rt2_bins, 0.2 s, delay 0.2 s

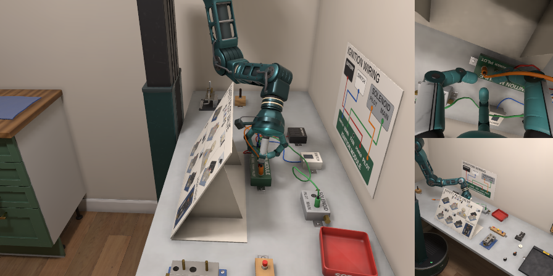R 244 -382 937, -10 -5 -99, 17 98 -6, 28, tips 0 -21 137, 20 12 137, -19 11 137. Base. Camera 161 -1221 1490, -8 86 -50, 100 8 -3

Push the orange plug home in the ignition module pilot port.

0 128 128 128 128 128 128 208 128 128 128 128 128 128 128 128 128 128 128 128
